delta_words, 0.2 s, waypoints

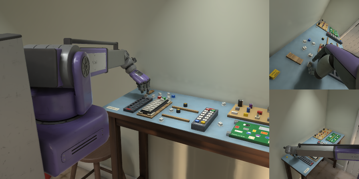R 41 530 1440, 10 99 14, 83 0 -57, 6, tips 15 29 122, 15 66 123, 6 36 87, -9 32 78, -18 32 70. Base. Camera 559, -1 34 94, 100 3 0

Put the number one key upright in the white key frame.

R right 3 down 10 away 1 tipaway 0 open 1t500500500i500500500m500500500r500499499l500501500 B500500500
